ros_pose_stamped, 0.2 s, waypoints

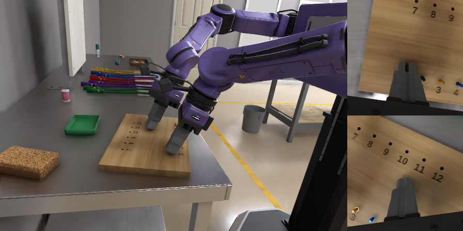R 633 12 33, 40 18 -90, 41 -91 0, 0. L 596 145 35, 37 -8 -93, -21 -98 0, 4. Camera 715 634 317, -21 -90 -37, -98 19 9
right_pose: {position: {x: 0.6333, y: 0.0121, z: 0.0328}, orientation: {x: -0.953, y: -0.205, z: -0.218, w: 0.047}}
right_gripper: {position: 0.0000}
left_pose: {position: {x: 0.5959, y: 0.1453, z: 0.0345}, orientation: {x: 0.976, y: -0.105, z: 0.191, w: 0.019}}
left_gripper: {position: 0.0036}

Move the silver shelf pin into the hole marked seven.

right_pose: {position: {x: 0.6329, y: 0.0115, z: 0.0217}, orientation: {x: -0.955, y: -0.205, z: -0.211, w: 0.047}}
left_pose: {position: {x: 0.5974, y: 0.1453, z: 0.0454}, orientation: {x: 0.976, y: -0.105, z: 0.191, w: 0.020}}
left_gripper: {position: 0.0000}
